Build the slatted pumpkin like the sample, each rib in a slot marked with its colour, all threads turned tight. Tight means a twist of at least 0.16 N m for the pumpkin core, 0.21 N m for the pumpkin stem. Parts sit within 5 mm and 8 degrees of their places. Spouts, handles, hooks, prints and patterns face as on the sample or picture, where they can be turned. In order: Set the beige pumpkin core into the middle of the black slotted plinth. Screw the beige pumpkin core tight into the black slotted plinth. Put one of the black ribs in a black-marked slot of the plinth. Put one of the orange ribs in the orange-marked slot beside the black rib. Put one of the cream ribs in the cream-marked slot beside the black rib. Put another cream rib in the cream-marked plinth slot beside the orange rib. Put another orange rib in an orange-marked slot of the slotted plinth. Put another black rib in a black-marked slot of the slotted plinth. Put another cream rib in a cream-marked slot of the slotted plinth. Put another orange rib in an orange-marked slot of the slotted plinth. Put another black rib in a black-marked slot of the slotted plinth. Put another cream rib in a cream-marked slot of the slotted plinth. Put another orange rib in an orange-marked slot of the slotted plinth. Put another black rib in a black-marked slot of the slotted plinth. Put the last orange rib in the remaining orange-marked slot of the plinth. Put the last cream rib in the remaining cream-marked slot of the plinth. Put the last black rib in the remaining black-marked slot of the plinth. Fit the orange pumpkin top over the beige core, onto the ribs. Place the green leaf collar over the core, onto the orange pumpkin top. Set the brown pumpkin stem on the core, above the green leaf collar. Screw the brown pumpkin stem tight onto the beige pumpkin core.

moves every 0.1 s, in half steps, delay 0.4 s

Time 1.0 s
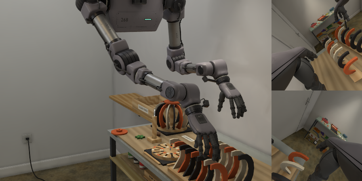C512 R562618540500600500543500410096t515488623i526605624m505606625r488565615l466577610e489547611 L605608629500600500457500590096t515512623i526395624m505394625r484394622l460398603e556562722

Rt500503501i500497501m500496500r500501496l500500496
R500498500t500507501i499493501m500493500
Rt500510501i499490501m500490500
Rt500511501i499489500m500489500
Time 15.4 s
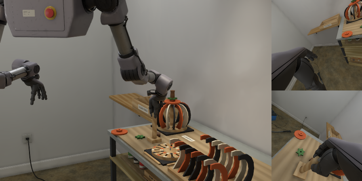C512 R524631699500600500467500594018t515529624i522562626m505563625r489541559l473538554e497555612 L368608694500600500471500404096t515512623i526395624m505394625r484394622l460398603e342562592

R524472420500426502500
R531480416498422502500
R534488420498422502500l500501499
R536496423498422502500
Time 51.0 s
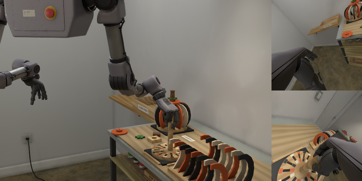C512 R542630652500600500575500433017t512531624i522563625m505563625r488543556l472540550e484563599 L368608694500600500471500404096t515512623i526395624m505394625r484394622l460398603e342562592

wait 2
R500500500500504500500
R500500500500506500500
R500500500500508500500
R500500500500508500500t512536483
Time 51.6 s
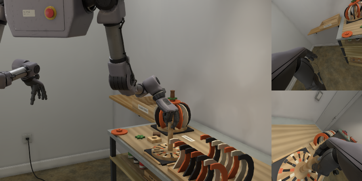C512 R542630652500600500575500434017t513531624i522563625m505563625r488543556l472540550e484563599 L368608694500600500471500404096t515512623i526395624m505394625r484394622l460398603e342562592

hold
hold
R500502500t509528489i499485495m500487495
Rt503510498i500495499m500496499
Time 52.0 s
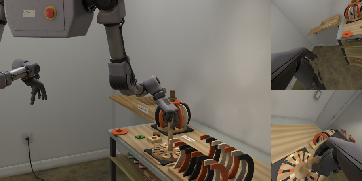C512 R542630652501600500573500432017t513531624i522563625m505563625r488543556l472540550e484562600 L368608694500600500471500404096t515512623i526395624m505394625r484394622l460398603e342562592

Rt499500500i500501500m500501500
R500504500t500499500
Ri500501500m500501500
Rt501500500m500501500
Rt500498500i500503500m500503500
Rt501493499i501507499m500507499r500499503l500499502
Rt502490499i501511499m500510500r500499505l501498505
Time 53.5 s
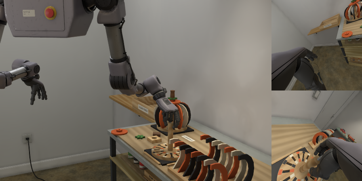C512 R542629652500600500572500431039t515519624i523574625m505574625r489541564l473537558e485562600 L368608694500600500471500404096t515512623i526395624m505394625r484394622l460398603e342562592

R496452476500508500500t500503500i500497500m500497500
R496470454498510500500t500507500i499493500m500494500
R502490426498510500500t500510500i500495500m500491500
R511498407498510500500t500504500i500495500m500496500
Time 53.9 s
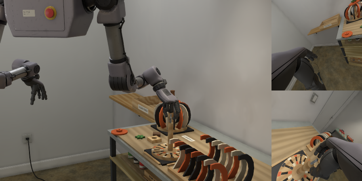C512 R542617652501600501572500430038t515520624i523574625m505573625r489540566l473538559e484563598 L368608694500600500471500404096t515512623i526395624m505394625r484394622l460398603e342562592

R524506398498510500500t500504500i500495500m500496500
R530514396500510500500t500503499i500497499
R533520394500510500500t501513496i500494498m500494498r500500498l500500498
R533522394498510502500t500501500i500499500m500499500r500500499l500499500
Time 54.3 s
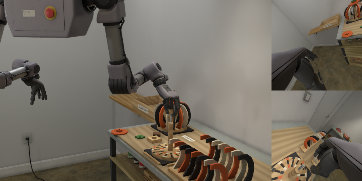C512 R541612640501600500567500426025t515527624i522568625m505566625r489540566l473538559e484565590 L368608694500600500471500404096t515512623i526395624m505394625r484394622l460398603e342562592

R535524394498512502500t501504499i500497500m500498499l500500499
R535526394498514500500t500494502i500503501m500502501r500500501l500500501
R530528396500514500500t500499500i500501500m500500501
R527530394500514500500t499496501m500501501
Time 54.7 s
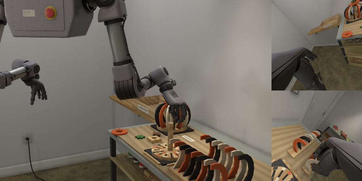C512 R547615619501600500562499421013t515535622i522563624m505562624r489540565l473538559e491565570 L368608694500600500471500404096t515512623i526395624m505394625r484394622l460398603e342562592

R524530400498514500500
R519528417498512500500
R515528437500510500500
R510530453500508500500
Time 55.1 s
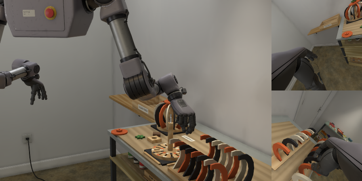C512 R554620597500600499554499416016t515532624i522564625m505563625r489540566l473538559e501559550 L368608694500600500471500404096t515512623i526395624m505394625r484394622l460398603e342562592

R504534470
R501538488
R500530498
hold
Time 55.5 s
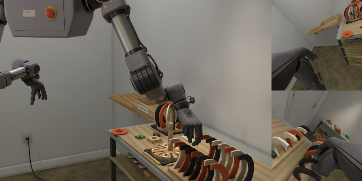C512 R558626581501600499547499412018t515530624i522564625m505563625r489540566l473538559e507551538 L368608694500600500471500404096t515512623i526395624m505394625r484394622l460398603e342562592

R500502500
hold
hold
R502500498t500503500i500498500m500497500
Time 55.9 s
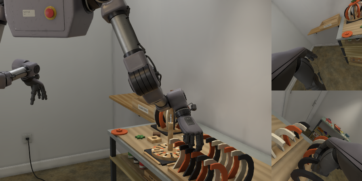C512 R558633579500600499546499411018t515530624i522564625m505563625r489540566l473538559e506553539 L368608694500600500471500404096t515512623i526395624m505394625r484394622l460398603e342562592

R504500498t500504500i500497500m500495500
hold
Rt500504500i500497500m500495500
Ri500497500m500495500
R500498500t500503500i500497500m500495500
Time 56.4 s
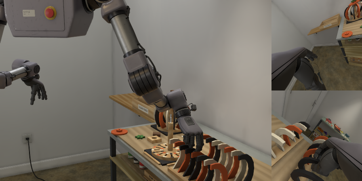C512 R559633579501600499546498411016t515531624i522563625m505562625r489540566l473538559e506553539 L368608694500600500471500404096t515512623i526395624m505394625r484394622l460398603e342562592

R500482500t500504501i500497501m500495500
R498466498500498500500t500499500i500497500m500500499
R497460492500492500500i500496500
R489464485500484500500i499494500m500501499
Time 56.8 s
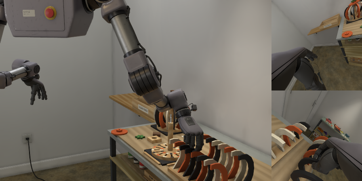C512 R559633579501600499546498411007t515535624i522559625m505556626r489540566l473538559e506553539 L368608694500600500471500404096t515512623i526395624m505394625r484394622l460398603e342562592

R476464470498466500500t501511497i500497499m500495498
R461466459498450498500t503526491i499492496m500488495r500500497l500500498
R441468455498434498500t505537483i499487492m500483491
R425474464500422498500t505536482i499483492m500482491r500500497l500500497
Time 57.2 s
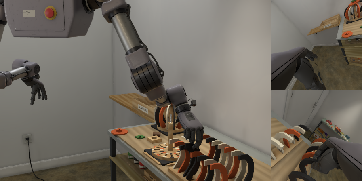C512 R558627578501600499549498413007t515534625i521556625m505555625r489540566l473538559e508549535 L368608694500600500471500404096t515512623i526395624m505394625r484394622l460398603e342562592

R415482487500416498500i498481492m500482490r500500497
R413490511500416498500t504534483r500500497l500500498
R420498542500414498500i498481491l500500498
R431504563502414498500m500482489r500500497l500500498
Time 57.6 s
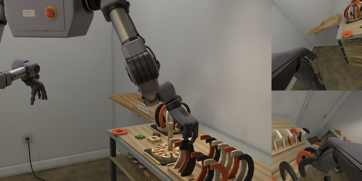C512 R549620570503600498578496437002t515539624i521556625m505555625r489540563l473538558e504540519 L368608694500600500471500404096t515512623i526395624m505394625r484394622l460398603e342562592

R450508578502414498500
R465508583504416500500r500501497l500501498
R481508585504416500500
R491508584504416500500
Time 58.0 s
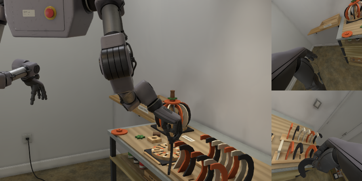C512 R533618574505600499600495492002t515539624i521556625m505554625r489540560l473538555e484534507 L368608694500600500471500404096t515512623i526395624m505394625r484394622l460398603e342562592

R500508578504416500500r500501499l500501498
R506506577504414500500
R510504571504418500500
R513504563504424500500
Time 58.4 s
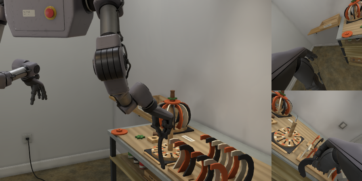C512 R526619590505600503587494549002t515539624i521556625m505554625r488541557l473539553e479535507 L368608694500600500471500404096t515512623i526395624m505394625r484394622l460398603e342562592

R514504555502426500500
R516502549502426500500
R516500547502430500500
R519502542502432500500
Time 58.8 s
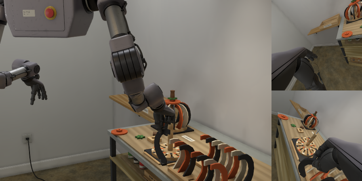C512 R527620605502600507546493589002t515539624i521556625m505554625r488542556l472539551e492536511 L368608694500600500471500404096t515512623i526395624m505394625r484394622l460398603e342562592

R519502540500432500500
R523502538500426502500
R525502540500420502500
R527502540500416502500
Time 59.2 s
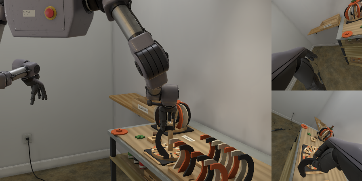C512 R530621615498600509497491600002t515539624i521556625m505554625r488542556l472539551e511534518 L368608694500600500471500404096t515512623i526395624m505394625r484394622l460398603e342562592

R523504538500414502500
R523504534498414504500t504533483m500481489r500501499l500501500
R524506530498414502500
R524506526498414502500
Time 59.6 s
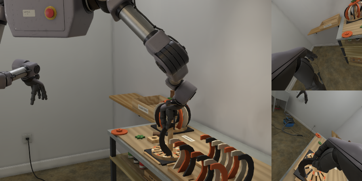C512 R534622623494600507447491584002t515539624i521556625m505554625r488542556l472539551e528533532 L368608694500600500471500404096t515512623i526395624m505394625r484394622l460398603e342562592

R520508520496418500500
R515508513496432500500
R509510509496448498500
R504510502496470498500
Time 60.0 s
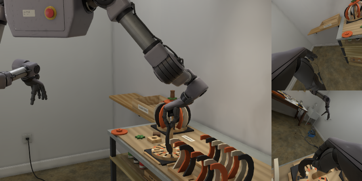C512 R539623629490599503409490539002t515539624i521556625m505554625r488543556l472540551e528545555 L368608694500600500471500404096t515512623i526395624m505394625r484394622l460398603e342562592

R500510500
hold
R500504498
hold
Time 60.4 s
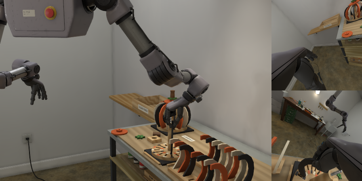C512 R542624632491600499400491497002t515538624i521556625m505554625r488543555l472540551e524551578 L368608694500600500471500404096t515512623i526395624m505394625r484394622l460398603e342562592

hold
hold
R500500502498496500500m500480488
R500500502496494500500
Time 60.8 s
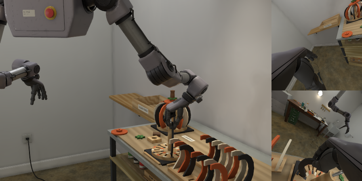C512 R542625632491600497401491495002t515538624i521556625m505554625r488543555l472540551e523552581 L368608694500600500471500404096t515512623i526395624m505394625r484394622l460398603e342562592

R500502504496496498500
hold
R500506500
R500508500
R500510500
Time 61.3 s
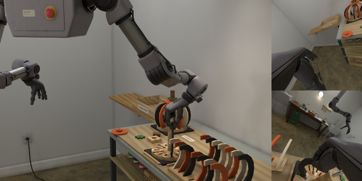C512 R542625632491600495401491493002t515538624i521556625m505554625r488543555l472540551e522552583 L368608694500600500471500404096t515512623i526395624m505394625r484394622l460398603e342562592

R500510500
R500510500
R500510500
R500510500
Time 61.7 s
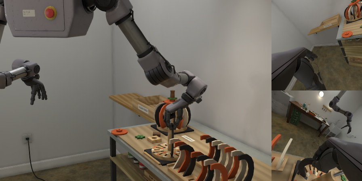C512 R542627632492600495401492492002t515538624i521556625m505554625r488543555l472540551e521552584 L368608694500600500471500404096t515512623i526395624m505394625r484394622l460398603e342562592

R500508500t502528487i499485493m500483490
R500506500t501512496i499493498m500492497
R500504500t500499500i500501500m500500501
R498502500m500501500
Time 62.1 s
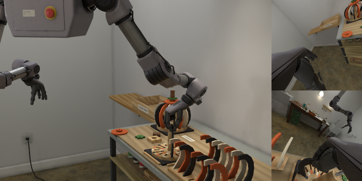C512 R542629632492600495401492492002t515538624i521556625m505554625r488543555l472540551e521553586 L368608694500600500471500404096t515512623i526395624m505394625r484394622l460398603e342562592

hold
Rt500500499i500501500m500501499
R498500500t500499500i500502500m500502500
Rt500496499i500505499m500506499r500499502l500499502
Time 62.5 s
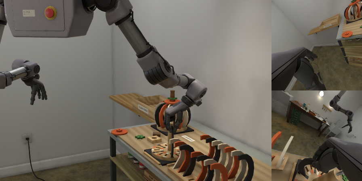C512 R542630632492600495401492493005t515536625i521557626m505555626r488543555l472540551e520553587 L368608694500600500471500404096t515512623i526395624m505394625r484394622l460398603e342562592

Rt500496500i500504500r500498506l500499504
Rt500497500i500502500m500503500r500498507l500499504
Rr500498507l500499505
Rr500499505l500499504
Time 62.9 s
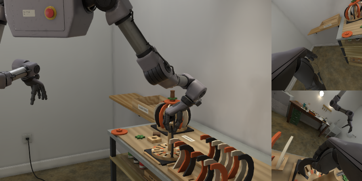C512 R542630632492600495401492492008t515535624i521559625m505557626r488543556l472540551e520553586 L368608694500600500471500404096t515512623i526395624m505394625r484394622l460398603e342562592

R502484500t500501500l500499504
R502466498500504500500t500499500i500501500m500502500r500500502l500499502
R517456485500522500500i500502500
R534460471502542498500t500498500
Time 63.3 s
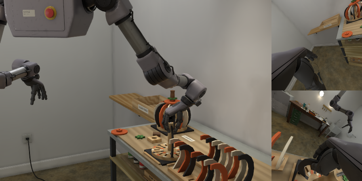C512 R541630632492600495401492492015t515532624i522561625m505561625r489540563l473539556e520553586 L368608694500600500471500404096t515512623i526395624m505394625r484394622l460398603e342562592

R565466459502558498500
R590472455502568496500
R608488458502574494500
R613508461502578494500
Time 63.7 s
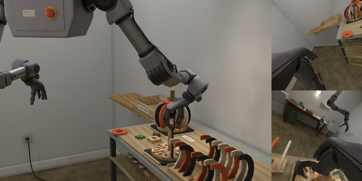C512 R544624630492600496400492502017t515531624i522563625m505563626r489540566l473538559e523552580 L368608694500600500471500404096t515512623i526395624m505394625r484394622l460398603e342562592

R607526468502580494500
R596534474500578494500
R574538480498568494500
R549540486498554496500
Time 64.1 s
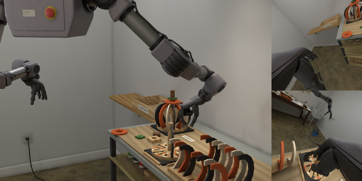C512 R562619622495600500412495547018t515530624i522563625m505563626r489540566l473538559e536540563 L368608694500600500471500404096t515512623i526395624m505394625r484394622l460398603e342561592

R525542492500534498500
R510544497
R504530500
R500514502
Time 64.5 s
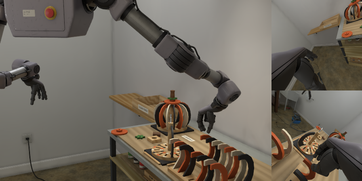C512 R579626618498600501445498584018t515530624i522563625m505563626r489540566l473538559e539536560 L368608694500600500471500404096t515512623i526395624m505394625r484394622l460398603e342562592

hold
hold
Rt500501500i500499500m500498500
R498500502t500504500i500496500m500495500
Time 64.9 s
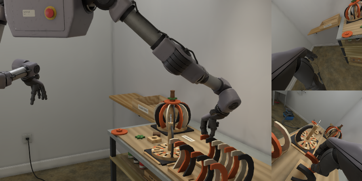C512 R581633617498600502454498589018t515530624i522563625m505563626r489540566l473538559e537539566 L368608694500600500471500404096t515512623i526395624m505394625r484394622l460398603e342562592

Rt500505500i500495500m500494500
Ri500495500m500494500
Rt500504500i500495500m500494500
R500496500t500504500i500495500m500494500
R500480502t500502500i500495500m500494499
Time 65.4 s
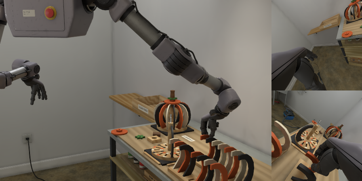C512 R581633617499600502454498589014t515532624i522561625m505560626r489540566l473538559e537539566 L368608694500600500471500404096t515512623i526395624m505394625r484394622l460398603e342562592

R496462502502506500500i500499500m500498499
R487460507504528500500t502515495i499493497m500493496r500500499l500500499
R475470512506550502500t503529487i499488494m500488492r500500497l500500497
R464478519506558502500t505536481i499483491m500483489
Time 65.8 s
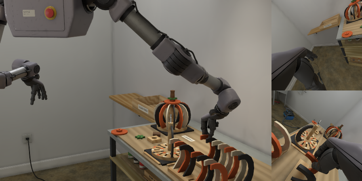C512 R581632617499600502454498589006t515535625i521556626m505554626r489540566l473538559e537539565 L368608694500600500471500404096t515512623i526395624m505394625r484394622l460398603e342562592

R462478521504554500500i499483492r500500497
R460476523504550500500t505534483i498481492r500500497l500500498
R460480523506548500500t504533483m500482490l500500498
R464484521504546500500r500500497l500500498
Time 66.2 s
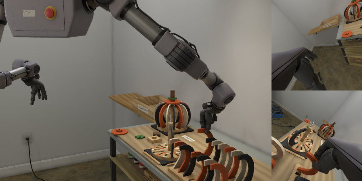C512 R578625619499600504476496597002t515537624i521555625m505553625r489540564l473538557e538533551 L368608694500600500471500404096t515512623i526395624m505394625r484394622l460398603e342562592

R466488521502546500500r500501497l500501498
R468490522502546498500
R460498523500554498500r500501497l500501498
R450502528500564500500
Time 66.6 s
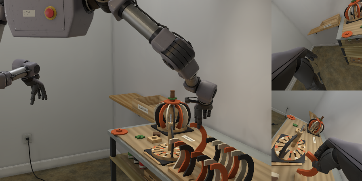C512 R570621624501600506510494599002t515538624i521555626m505553625r489540561l473538555e534531538 L368608694500600500471500404096t515512623i526395624m505394625r484394622l460398603e342562592

R443508534502574498500
R439514533502582498500t505533483r500501499l500501499
R446520528500576498500
R462522519500562498500
